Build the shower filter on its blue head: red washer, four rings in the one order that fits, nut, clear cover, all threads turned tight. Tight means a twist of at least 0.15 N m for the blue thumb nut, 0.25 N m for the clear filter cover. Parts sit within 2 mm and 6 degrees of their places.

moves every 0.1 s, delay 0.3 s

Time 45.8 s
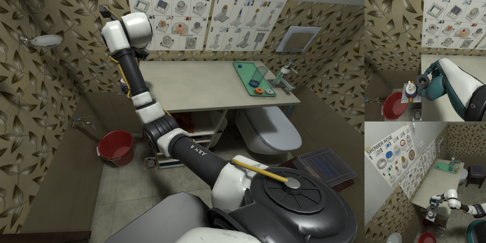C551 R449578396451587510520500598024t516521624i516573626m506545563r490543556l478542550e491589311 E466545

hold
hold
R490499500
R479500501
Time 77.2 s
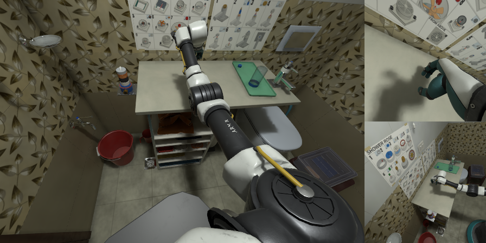C551 R520599435500600500515500599033t515523625i524571625m507571625r490540566l479539559e524572334 E466545

B501494498
B503484494
B505473490
R504501501500500500500 B507463486
B508454483
B509447481
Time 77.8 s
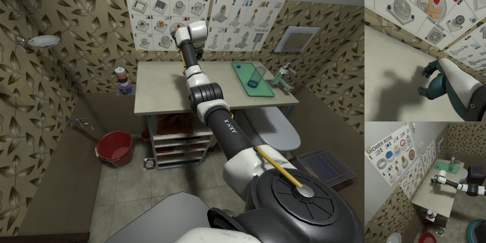C551 R521598435500600500515500599033t515523625i524571625m507571625r490540566l479539559e526572335 E466545

B510443479
B510441478
B510440478
R498497497 B510442479
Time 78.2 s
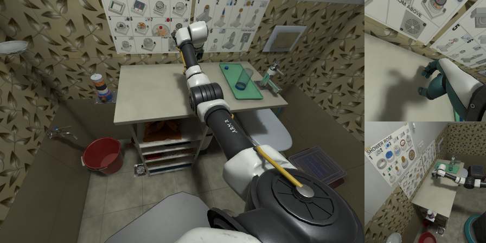C551 R521599435500600500515500599033t515523625i524571625m507571625r490540566l479539559e528572336 E466545

B509447480
B508455483
B507462486
B505471489
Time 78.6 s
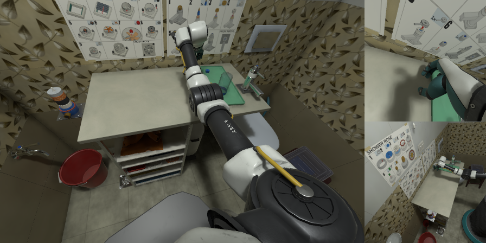C551 R520599435500600500515500599033t515523625i524571625m507571625r490540566l479539559e526572335 E466545

B503483493
B501494497
hold
hold
